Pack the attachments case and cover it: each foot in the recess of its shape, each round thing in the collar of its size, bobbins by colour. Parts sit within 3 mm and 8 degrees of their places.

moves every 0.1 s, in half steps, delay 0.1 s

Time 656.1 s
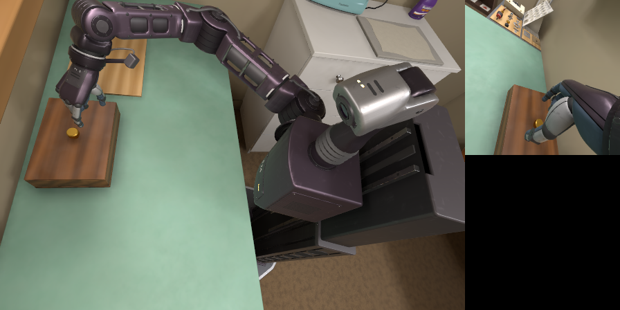C561 R447629331498600501459500409041t513503605i512575605m506536562r492534556l482533550e511600385

done
